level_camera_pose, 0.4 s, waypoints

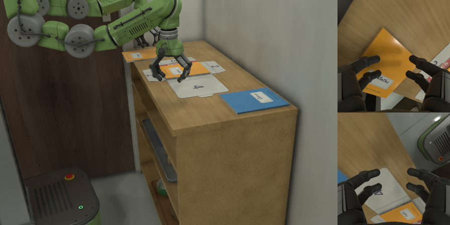R -14 471 1235, 0 100 1, -95 0 31, 55, tips 18 -35 135, 18 35 135, -18 36 136, -18 -36 136. L -113 502 1792, 19 97 -13, 79 -23 -56, 60, tips 18 40 141, 18 -36 136, -18 -36 136, -18 36 136. Base. Camera 545, -2 44 90, 100 5 0
R497618559500600501405500531055t500500500i500500500m500500500r500500500 L472626698519597487579477444060t500500500i500500500m500500500r500500500 B500500500

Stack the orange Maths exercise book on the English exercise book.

R497617558500600500405500531055t500499501 L467625697531595489590468470045t500493496i500505499m500505499r500495499
